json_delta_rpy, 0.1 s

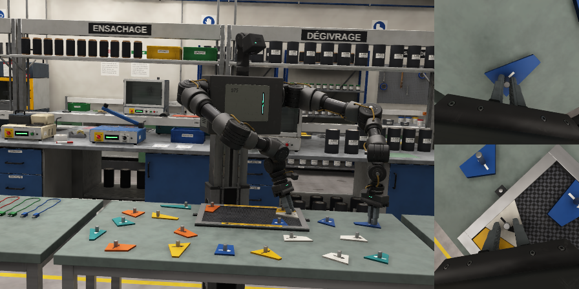R 362 137 32, 31 27 -91, 65 -76 0, 28. L 532 435 19, 0 0 -100, -97 -24 0, 13. Base. Camera 2172 -731 581, -95 28 -14, 28 96 4

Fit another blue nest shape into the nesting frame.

{"right": {"position": {"x": 0.1, "y": 0.2, "z": 11.9}}, "left": {"position": {"x": 0.1, "y": 0.2, "z": 11.8}, "grip": 0.00}}
